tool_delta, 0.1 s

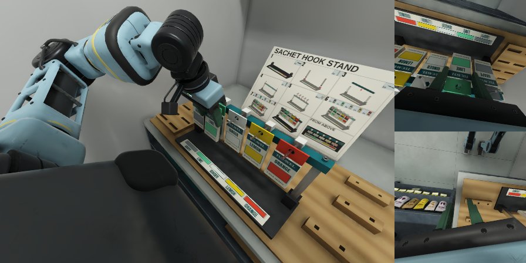R 313 228 -42, 0 100 0, -85 0 52, 32. L 36 251 346, 32 91 26, -62 0 78, 54. Base. Head 51 41. Camera 1296, 0 66 75, 100 0 0

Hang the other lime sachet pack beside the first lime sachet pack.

L497499504500500500490 B500500500 E500500
